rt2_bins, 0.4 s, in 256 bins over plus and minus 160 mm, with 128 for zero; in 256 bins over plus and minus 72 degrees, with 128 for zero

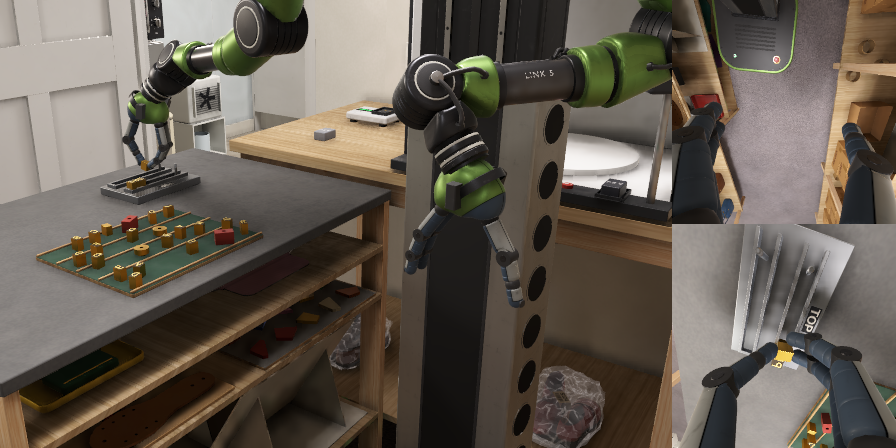R 75 -734 81, 6 -9 -99, -50 86 -11, 10, tips 0 -15 145, 12 11 145, -12 14 147. L 223 189 139, 0 0 -100, 0 100 0, 126, tips 0 75 145, 12 -74 147, -12 -74 147. Base. Camera 955 643 533, -69 -63 -36, -68 74 0

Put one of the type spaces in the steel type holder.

0 128 128 123 127 127 128 255 128 128 128 128 128 128 128 128 128 128 128 128 128 128 128 0 128 128 128 128 128 128 128 128 128 128 128 128
